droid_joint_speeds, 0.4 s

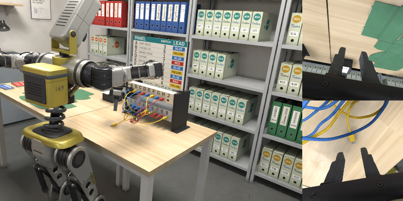R joints 93 22 -105 102 95 -74 -48, 387 -38 122, -8 4 -100, -81 -58 4, 33. L joints 109 101 -114 129 74 -61 21, 379 379 185, 49 -9 -87, 18 98 0, 29. Torso joints 441. Base. Camera -805 -940 647, 84 46 -30, 50 -86 7

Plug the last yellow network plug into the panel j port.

[-0.13, -0.03, -0.07, -0.06, -0.12, 0.09, -0.02, 0.70, 0.00, 0.00, 0.00, 0.00, 0.00, 0.00, 0.00, 0.74, 0.000, 0.000, 0.000, 0.000]
